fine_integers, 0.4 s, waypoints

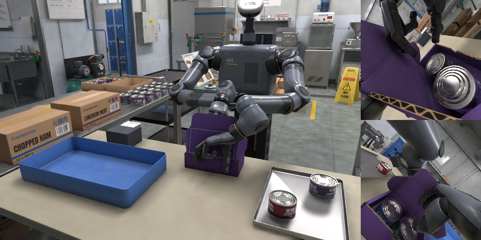R 636 83 974, 48 -5 -88, 85 27 45, 39, tips 16 19 123, 26 74 124, 6 75 124, -13 40 66. L 732 114 900, 24 -13 -96, -14 98 -17, 90, tips 16 6 123, 28 -100 125, 6 -100 125, -13 -40 67. Base. Camera 1543 490 1371, -80 -50 -32, -52 85 -2
63570,8303,97380,16415,21317,3622,3858,1638,1921,12341,2601,7402,12445,560,7455,12432,-1311,4025,6641,73199,11410,89990,-2293,28955,-2212,8980,1648,640,12338,2843,-9972,12457,560,-10007,12452,-1310,-4017,6679,0,0,0

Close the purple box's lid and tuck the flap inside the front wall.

63825,8348,97257,16530,21449,3571,3930,1651,1936,12391,2589,7353,12440,560,7565,12442,-1331,4020,6565,73162,11510,89786,-2340,28859,-2213,8970,1659,643,12347,2852,-9903,12429,560,-9996,12455,-1311,-4016,6688,11,0,-1
